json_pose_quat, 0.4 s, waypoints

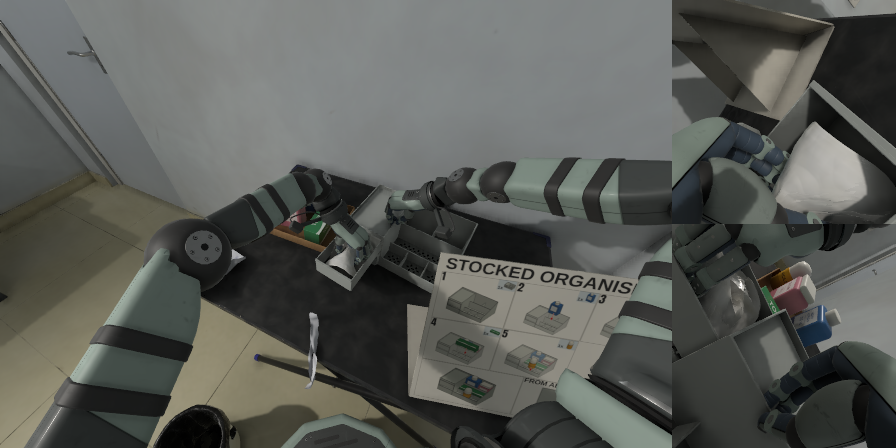R 547 -261 860, 21 -2 -98, 59 80 11, 0, tips 12 33 104, 20 44 105, 5 42 104, -8 36 47. L 485 -132 821, -1 -5 -100, 71 71 -4, 34, tips 15 -5 106, 18 -53 106, 4 -51 105, -11 -51 104. Base. Head -12 46. Camera 132 -18 1329, 67 -14 -73, -20 -98 0
{"right": {"position": [0.547, -0.261, 0.860], "rotation": [0.104, 0.317, 0.943, 0.023], "gripper": 0.000, "thumb": [0.012, 0.033, 0.104], "index": [0.020, 0.044, 0.105], "middle": [0.005, 0.042, 0.104], "ring": [-0.008, 0.036, 0.047]}, "left": {"position": [0.485, -0.132, 0.821], "rotation": [0.003, 0.382, 0.924, -0.025], "gripper": 0.034, "thumb": [0.015, -0.005, 0.106], "index": [0.018, -0.053, 0.106], "middle": [0.004, -0.051, 0.105], "ring": [-0.011, -0.051, 0.104]}, "base": [0.000, 0.000, 0.000], "head": [-0.206, 0.809]}

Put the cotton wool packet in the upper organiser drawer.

{"right": {"position": [0.546, -0.260, 0.854], "rotation": [0.101, 0.315, 0.943, 0.020], "thumb": [0.011, 0.045, 0.099], "middle": [0.005, 0.037, 0.101]}, "left": {"position": [0.484, -0.133, 0.819], "rotation": [0.003, 0.384, 0.923, -0.025], "gripper": 0.060, "thumb": [0.013, -0.005, 0.104], "index": [0.018, -0.079, 0.104], "middle": [0.003, -0.077, 0.104], "ring": [-0.010, -0.073, 0.103]}, "head": [-0.203, 0.809]}
